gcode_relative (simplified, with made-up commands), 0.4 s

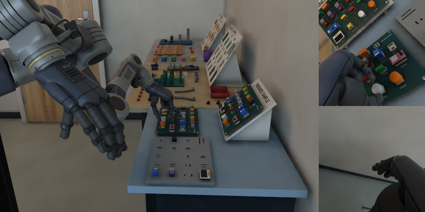R 370 -291 1098, 0 0 -100, 94 -34 0, 96, tips 15 -12 123, 21 106 124, 4 106 125, -13 107 122, -28 104 102. L 422 388 843, 3 3 -100, -100 -4 -4, 15, tips 16 -25 124, 15 -67 125, 7 -44 68, -10 -41 59, -22 -41 54. Base. Camera 546 -759 1355, -11 92 -38, 99 11 -3

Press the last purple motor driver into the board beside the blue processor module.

T2 G91 G1 X5.9 Y-37.1 Z25.6 A0.0 B0.0 C0.0 S7.5
T2 M100 (thumb) -0.1 -7.9 -1.1
T2 M100 (index) 0.2 5.6 -1.1
T2 M100 (middle) -0.1 0.4 4.8
T2 M100 (ring) 0.1 0.8 4.1
T2 M100 (little) 0.3 1.3 3.9
